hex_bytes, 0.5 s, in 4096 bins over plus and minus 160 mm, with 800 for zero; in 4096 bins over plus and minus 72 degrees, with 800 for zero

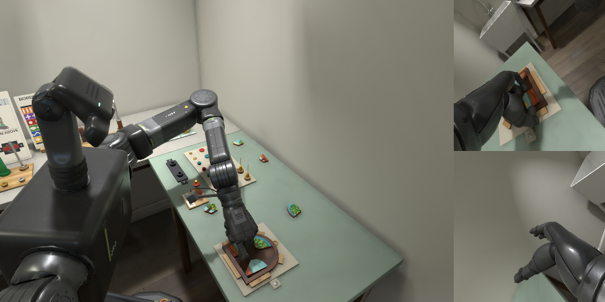R 114 420 121, 51 -9 85, 86 0 -52, 96, tips 15 -12 123, 21 106 124, 4 106 125, -13 107 122, -28 104 102. L 15 663 475, 0 100 0, -44 0 90, 25, tips 16 -20 106, 17 -74 108, 6 -45 63, -10 -43 56, -22 -42 51. Base. Camera 678, -1 56 83, 100 2 0

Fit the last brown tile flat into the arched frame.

7FF8027FB8008008000008008008008008008008008008008008008008008008006F486A55388178E7BDB4D8038118007FF7EC80380080886A80681B85880281E84F800800800
